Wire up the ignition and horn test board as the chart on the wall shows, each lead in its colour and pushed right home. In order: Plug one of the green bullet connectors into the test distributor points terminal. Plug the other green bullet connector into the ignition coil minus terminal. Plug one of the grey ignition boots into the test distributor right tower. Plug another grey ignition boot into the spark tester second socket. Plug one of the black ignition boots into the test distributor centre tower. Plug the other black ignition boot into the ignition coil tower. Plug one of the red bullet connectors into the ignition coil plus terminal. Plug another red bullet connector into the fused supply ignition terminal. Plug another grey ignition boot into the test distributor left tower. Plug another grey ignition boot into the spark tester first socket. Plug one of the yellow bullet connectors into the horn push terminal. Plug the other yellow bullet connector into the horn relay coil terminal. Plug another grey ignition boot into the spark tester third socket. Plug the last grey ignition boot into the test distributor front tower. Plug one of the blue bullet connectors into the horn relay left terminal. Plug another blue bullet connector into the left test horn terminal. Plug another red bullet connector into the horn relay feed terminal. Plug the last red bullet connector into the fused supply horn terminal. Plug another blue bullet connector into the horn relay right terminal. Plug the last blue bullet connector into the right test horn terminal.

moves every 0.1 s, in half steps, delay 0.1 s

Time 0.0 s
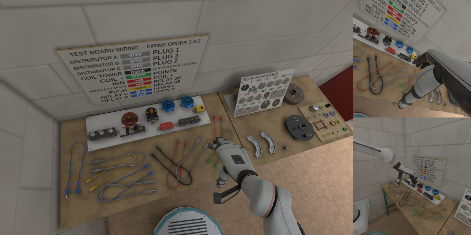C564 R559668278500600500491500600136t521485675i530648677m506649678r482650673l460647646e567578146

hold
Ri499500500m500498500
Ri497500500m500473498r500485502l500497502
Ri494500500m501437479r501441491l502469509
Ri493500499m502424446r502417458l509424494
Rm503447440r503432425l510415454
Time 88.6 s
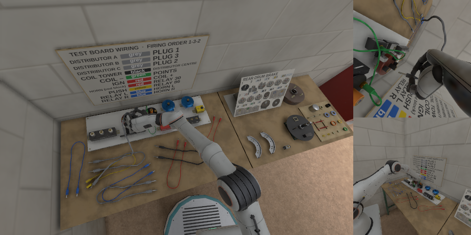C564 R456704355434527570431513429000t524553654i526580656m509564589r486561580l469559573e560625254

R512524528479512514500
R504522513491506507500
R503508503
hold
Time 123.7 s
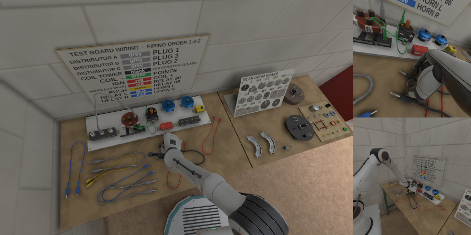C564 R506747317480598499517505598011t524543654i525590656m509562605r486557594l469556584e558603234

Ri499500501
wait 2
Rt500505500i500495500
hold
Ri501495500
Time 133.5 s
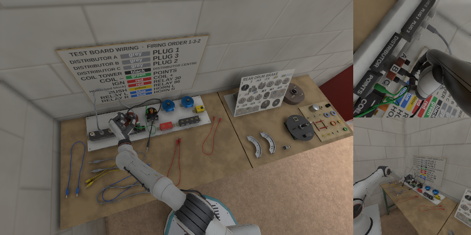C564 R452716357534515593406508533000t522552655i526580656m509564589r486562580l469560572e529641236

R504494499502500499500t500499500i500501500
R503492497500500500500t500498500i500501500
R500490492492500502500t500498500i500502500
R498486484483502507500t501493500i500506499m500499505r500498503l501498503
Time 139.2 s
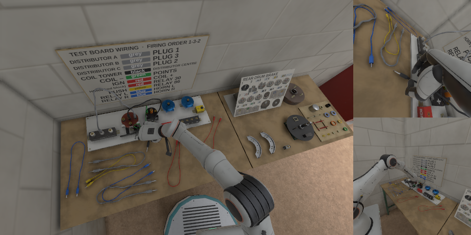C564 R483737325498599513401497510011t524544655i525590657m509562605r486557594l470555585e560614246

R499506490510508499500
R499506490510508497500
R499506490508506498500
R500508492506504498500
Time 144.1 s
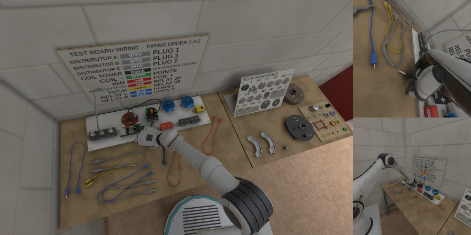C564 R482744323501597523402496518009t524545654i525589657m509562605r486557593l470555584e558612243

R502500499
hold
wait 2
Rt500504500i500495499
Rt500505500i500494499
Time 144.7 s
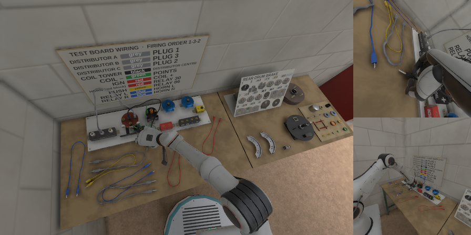C564 R482744323501597523402496518009t524545654i525589657m509562605r486557593l470555584e558613243

hold
Rt500503500i501495500
Ri501495500
Rt500498500i500499500
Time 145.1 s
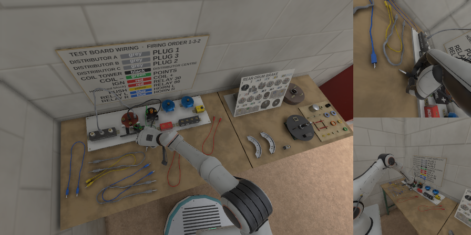C564 R482744323501597523402496518002t524550655i525583657m509562605r486557593l470555584e558613243

Rt500502498i500497498m500500498r500500498l500500499
Rt501508496i501493495m500500495r500500496l501501496
Rt502511495i502490495r500500496
Rm500500495r500500496l501501496
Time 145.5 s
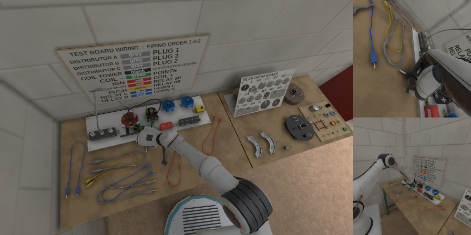C564 R482744323501597523402496518000t524550654i526581656m509562603r486557592l470556583e558613243

Rt501511496i502490496m500500496r500500496l501501496
Rm500500496r500501496
Rm500500496r500501496l500501497
Ri501489495m500500496r500501496l500501497
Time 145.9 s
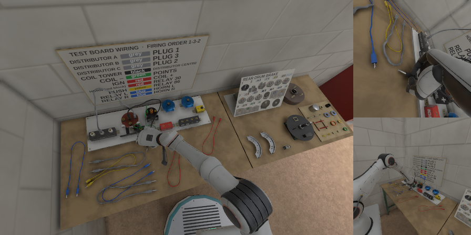C564 R482744323501597523402496518000t525551654i527580656m509562597r486557586l470557578e558613243

Rm500500496r500501496l500501497
R503490497500502500500t502514493i502486492m500501496l500501497
R503466497498504501500t503520490i504482489r499502498l500501498
R507442494493508504500i504481489m500501498
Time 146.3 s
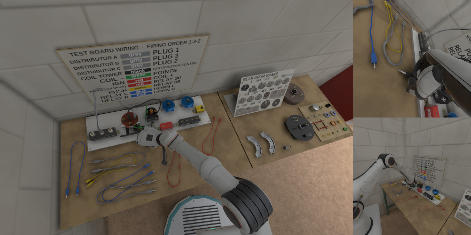C564 R482744323501597523402497518000t524552654i526580656m509563592r486558582l469558574e558612243

R516430491480522510500t503521490r499502499
R524432489469536515500t503520490i504480489m500501499r500502498
R526440488466542518500
R523446487464542519500
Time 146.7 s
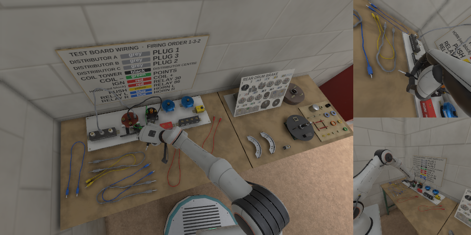C564 R485731321497599510406493534000t524552654i526580656m509564589r486560580l469559573e563605239

R522450490463542517500
R521450492463540517500
R521450492466540518500
R519450494466542518500
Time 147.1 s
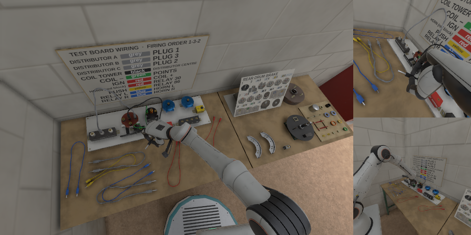C564 R488719317482597486423495564000t524552654i527580656m509564589r486561579l469559573e568599236

R517450495463542517500
R516454498463540517500
R513456501463540517500
R513458502463540517500
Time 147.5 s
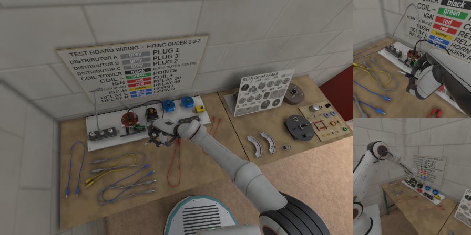C564 R490709316462588470447506585000t524552654i527580656m509564589r486561579l469559573e573595232

R511462503465540516500
R509466504465538516500
R508470506463538517500
R509474508463538515500
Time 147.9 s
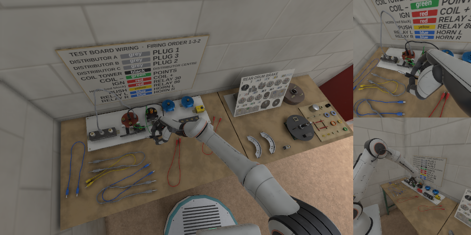C564 R491700316441572463473526593000t524552654i527580656m509564589r486561579l469559573e576593230

R508478506461540515500
R508480506461540517500
R508484506463538517500
R507488509463536515500
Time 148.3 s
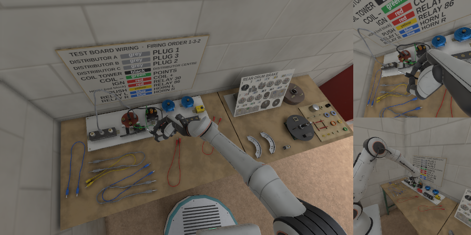C564 R492694318422553465496550586000t523552654i527580656m509564589r486561579l469559573e578592229

R505492509461536515500
R503496512459536516500t505520490
R504500513461536515500
R502502516460536513500
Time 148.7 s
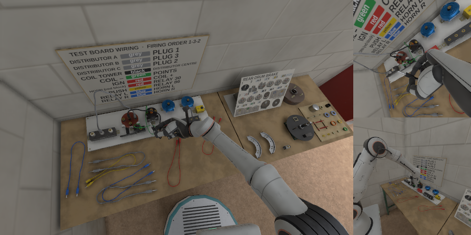C564 R491692321409534476510574567000t524552654i527580656m509564589r486561579l469559573e579592230

R502506516458536514500
R501510516459536516500
R499512519459536516500
R498514521458534514500
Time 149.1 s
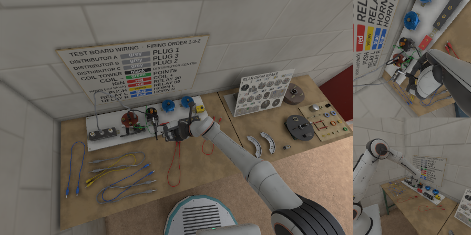C564 R491693326402519495515592537000t524552654i527580656m509564589r486561579l469559573e579594233

R498516521458532514500
R496518522457532516500
R495516524457532516500
R495516526457532516500
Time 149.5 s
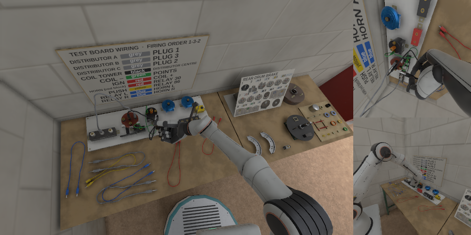C564 R490696333402509516509600501000t524552654i527580656m509564589r486561579l469559573e577598238

R495514526457530516500
R496512528457530518500
R494512531456530521500
R492510531456528521500
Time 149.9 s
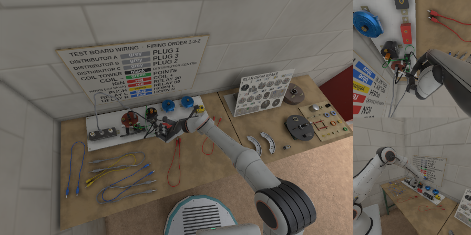C564 R488700340407506537494594468000t524552654i527580656m509564589r486561579l469559573e576603243

R493508533457528523500
R491504536457528525500
R494502537458526527500
R494498537460526526500
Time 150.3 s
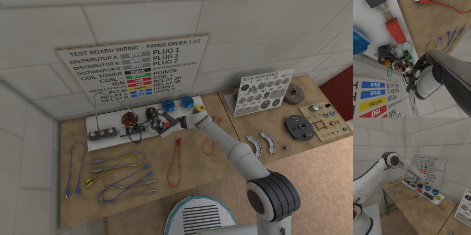C564 R486702349416508554469576442000t524552654i527580656m509564589r486561579l469559573e575610249

R494496537460526528500
R492494538459524531500
R495492539459524532500
R496490538461522532500
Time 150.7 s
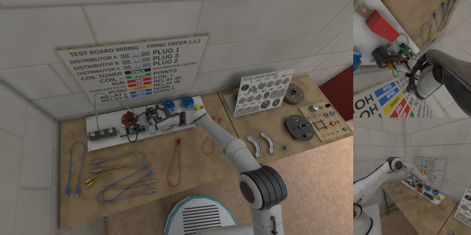C564 R484702358427512567444546431000t524552654i527580656m509564589r486561579l469559573e574618255

R496488538462520534500
R496494537465518531500t506520490
R496510528476512524500
R497518518487508514500
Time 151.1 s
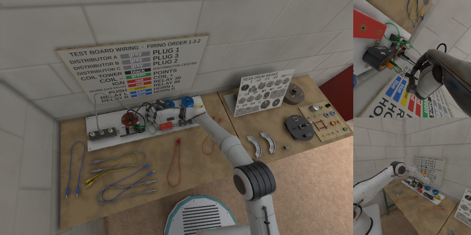C564 R483701368434518573427509432000t524552654i527580656m509564589r486561579l469559573e574626260

R500512506
R502500499
hold
hold
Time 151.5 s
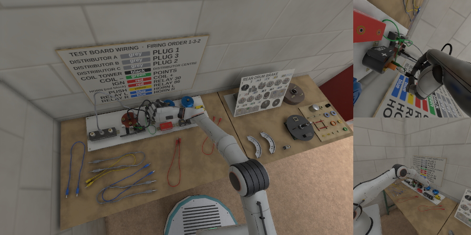C564 R482704370436518574424501434000t526552654i527580656m509564589r486561579l469559573e573631262

hold
hold
hold
hold
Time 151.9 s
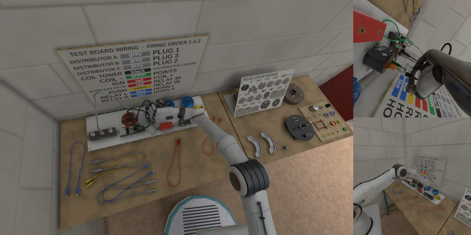C564 R483704370436518575424501435000t526552654i527580656m509564589r486561579l469559573e573631262

hold
R500500500499500502500
R498504501495500505500
R500506500
R502504499
R504504499
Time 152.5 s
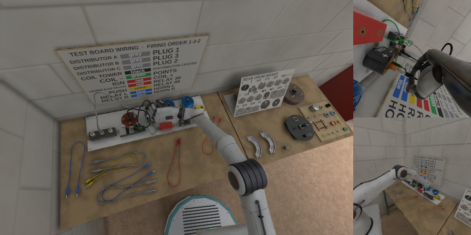C564 R482705371435518574424498435000t526552654i527580656m509564589r486561579l469559573e573633263

R501504498
R501502498
R501504498
R503506497
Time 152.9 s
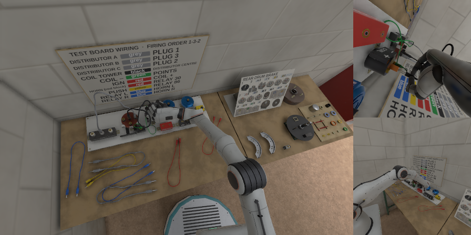C564 R482706371435518574424498435000t526552654i527580656m509564589r486561579l469559573e573634263

R501496498
hold
hold
hold
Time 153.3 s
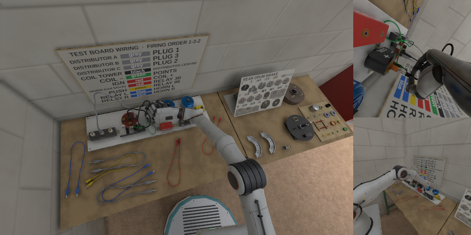C564 R482706371435518574424498435000t526552654i527580656m509564589r486561579l469559573e573634263

hold
hold
hold
R503494497
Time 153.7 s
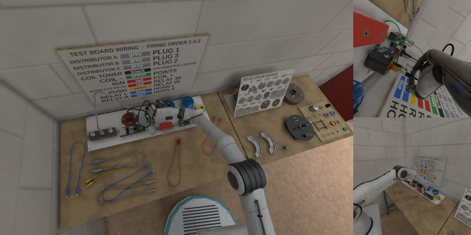C564 R482706371435518574424498435000t526552654i527580656m509564589r486561579l469559573e573634263

R504492499
R501492502497502503500
R499496504493502506500
R499500502
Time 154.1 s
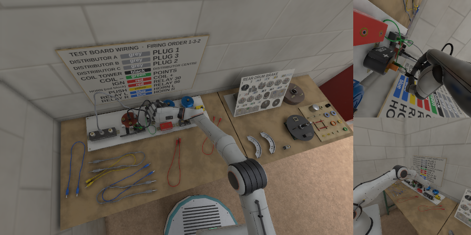C564 R482705371436518574424497435000t526552654i527580656m509564589r486561579l469559573e573633263

hold
R501500498
R501502498
R501504498
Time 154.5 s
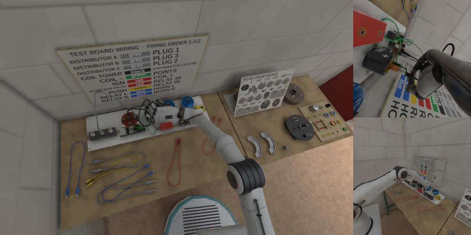C564 R481706372436519574424494435000t526552654i527580656m509564589r486561579l469559573e573635263

R503504497
R503506497
R501508498
R502506499
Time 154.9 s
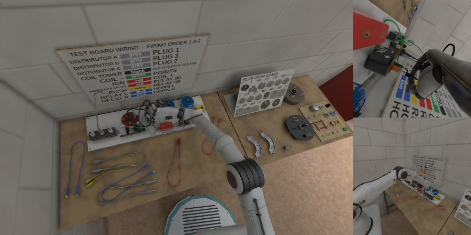C564 R482708371436519574424494435000t526552654i527580656m509564589r486561579l469559573e573636264

R501506498
hold
R502496499
hold
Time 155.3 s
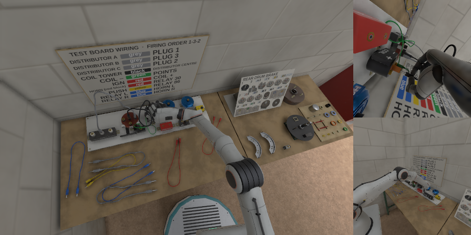C564 R481709371435518574424494435000t525552654i527580656m509564589r486561579l469559573e573637264

hold
hold
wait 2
R501498498
R505500495
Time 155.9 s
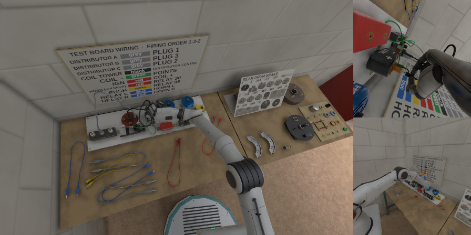C564 R482708372436519574424494435000t526552654i527580656m509564589r486561579l469559573e573636264

R506502492
R508504491
R505508495
R503510497
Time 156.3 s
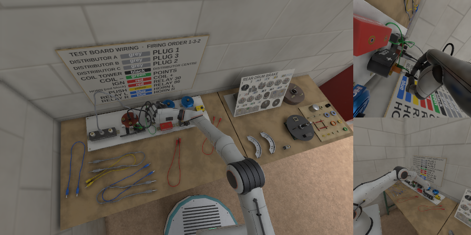C564 R482709370436518574424494435000t526552654i527580656m509564589r486561579l469559573e573636264

R503512497
R503514497
R504512499
R504510499
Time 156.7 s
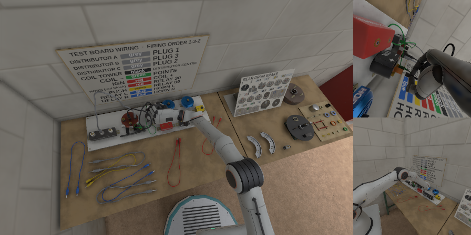C564 R482711371435518574424494435000t525552654i527580656m509564589r486561579l469559573e573637264

R504514499
R503518497
R503520497
R504522499
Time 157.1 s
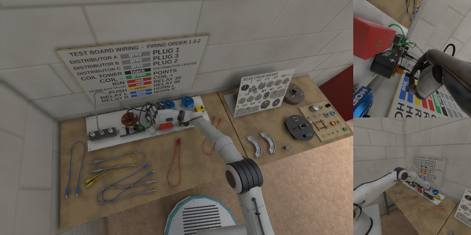C564 R482711371435518574424494435000t525552654i526580656m509564589r486561579l469559573e573638264

R504524499
R503528497t503520490
R503530497
R504524499
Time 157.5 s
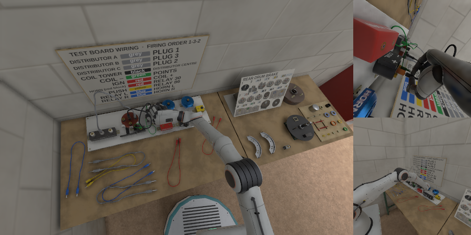C564 R482714370436518574424494435000t524552654i526580657m509564589r486561579l469559573e573639265

R506514498500500500500
hold
hold
hold
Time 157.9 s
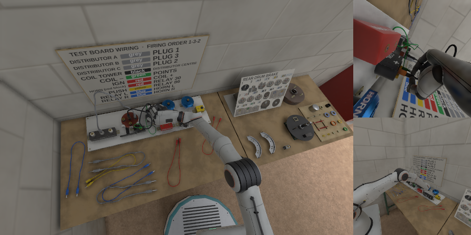C564 R482714370435518574424493435000t523553654i526580657m509564589r486561579l469559573e573640265

R504516499
R504518499
R504520499
R504522499
R504524499
R502498499500500500500
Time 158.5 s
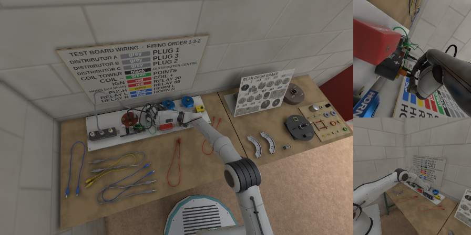C564 R482715370435518574424493435000t522553654i526580657m509564589r486561579l469559573e573640265

hold
hold
hold
hold
hold
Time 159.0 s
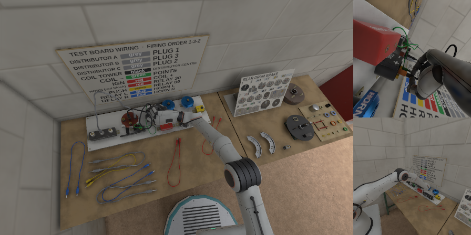C564 R482714370435518574424493435000t523553654i527580657m509564589r486561579l469559573e573640265

R504500499t504519490i503481489
Rt502509496i502490495
R504500499t500499500i499500500
R503500497i499501500
R503498497499500498500t500499500i499501500
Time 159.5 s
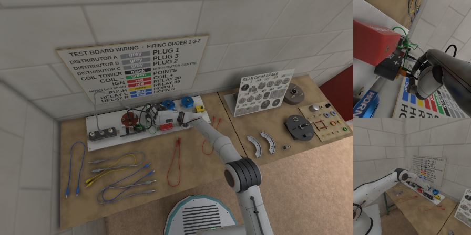C564 R483714370435518574424493435000t523551654i527581657m509564589r486561579l469559573e573639265

R507494494494500493500t500498499i500501499
R511490488488500489500t500497499i499502499
R516484483480500483500t501494500i499507499m500498506r500499502l500500504
R522478475475500478500t501496501i499506500m500499508r500497509l500499505
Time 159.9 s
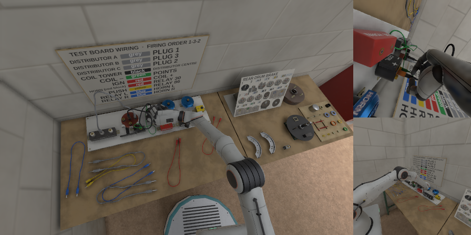C564 R484714369437527573423494436004t522548654i526584656m509564589r486561579l469559573e573636264

R529470465467500472500t501497501m500500508r500498506l501497508
R539462454464500469500m500500508r500496506l501498505
R549454444469500473500t501500500m500499507r500497505
R551454440478500481500m500500503l500500502
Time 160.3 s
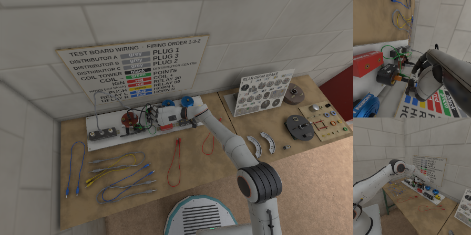C564 R492709360445554564422495438010t524544655i525589656m509563601r486557588l469556581e575622258

R540464451487500489500m500500503r500500503l500500502
R529474465r500501502l500500502
R534488459r500501502l501500502
R546496443498498501500r500501502
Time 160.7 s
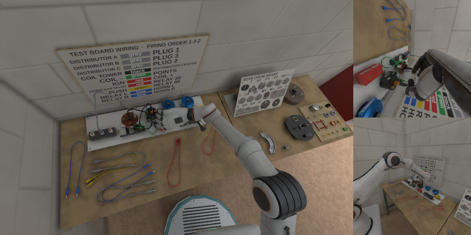C564 R500703350450562560421496438009t524545655i525589656m509562605r486556592l469557583e579609250

R551502431m500500501l501499501
R549504432
R539504447
R527502463
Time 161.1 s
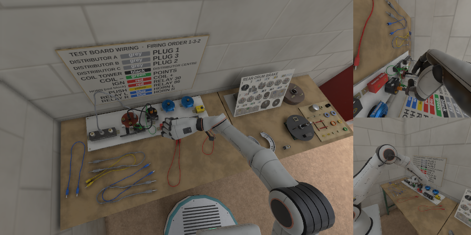C564 R511704336449562560422495438009t524545655i525589656m509562605r486557594l470556584e584600242

R513500482
hold
hold
hold
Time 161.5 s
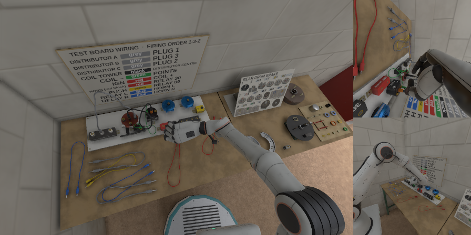C564 R513704333449562559422495438009t524545655i525589656m509562605r486557594l470556584e586597239

hold
B502504500
B507514500
B514528501
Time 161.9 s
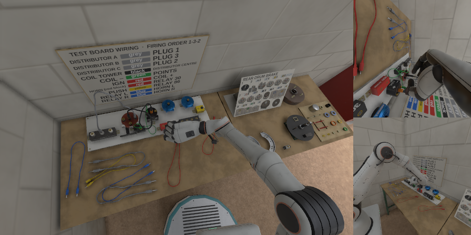C564 R512704334449562559422495438009t524545655i525589656m509562605r486557594l470556584e585598240

B520540501
B524546501
B524546501
B521542500
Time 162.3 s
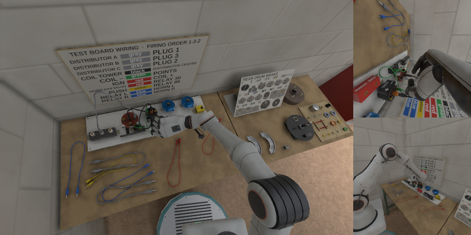C564 R493704341449563559422495437009t524545655i525589656m509562605r486557594l470556584e569598246

B516532500
B509518501
hold
Rr499501500
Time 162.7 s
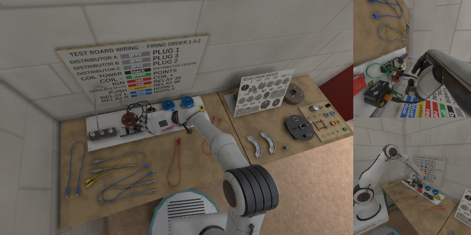C564 R480704346449563559422495437009t524545655i525589656m509562605r486557594l470556584e554597252

hold
hold
hold
hold
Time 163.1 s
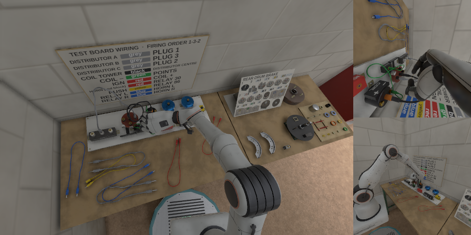C564 R481704345449563559422495437009t524545655i525589656m509562605r485557594l470556584e554598252

hold
hold
hold
hold
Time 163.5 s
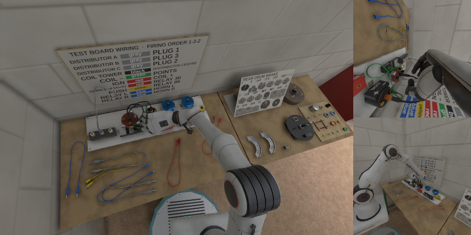C564 R481704345449563559422495437009t524545655i525589656m509562605r485557594l470556584e554598252

Rr501500500
R503500497
R512506490501494496500
R524514481504488491500
